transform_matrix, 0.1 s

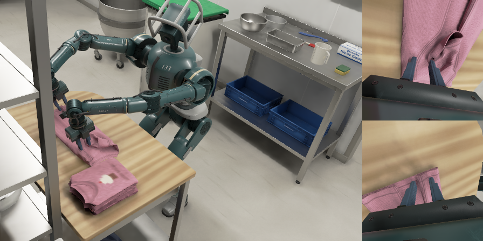R 522 -210 829, -35 0 -94, -94 -1 35, 30. L 590 102 833, -21 -1 -98, -98 -1 21, 30. Base. Camera 1223 1178 1892, -61 -54 -58, -73 67 14
right matrix: 0.012 -0.937 -0.350 0.522 -1.000 -0.013 -0.001 -0.210 -0.003 0.350 -0.937 0.829; gripper: 0.030
left matrix: 0.016 -0.978 -0.206 0.590 -1.000 -0.015 -0.008 0.102 0.004 0.206 -0.979 0.833; gripper: 0.030
base: 0.000 0.000 0.000

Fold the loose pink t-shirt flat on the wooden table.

right matrix: 0.013 -0.963 -0.269 0.531 -1.000 -0.014 0.002 -0.210 -0.006 0.269 -0.963 0.828
left matrix: 0.016 -0.987 -0.160 0.598 -1.000 -0.016 -0.004 0.102 0.001 0.160 -0.987 0.833
